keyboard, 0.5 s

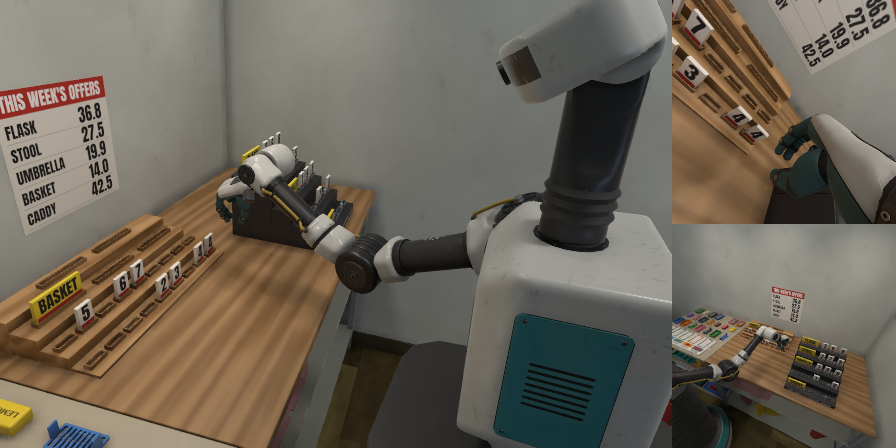R -218 498 992, -1 95 30, -97 -8 23, 19, tips 15 30 125, 23 64 125, 6 64 126, -10 40 66, -21 39 59. Base. Camera 619, 4 44 89, 100 -9 0

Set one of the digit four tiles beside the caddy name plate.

> a72 f31 s43 i1 l1 x1
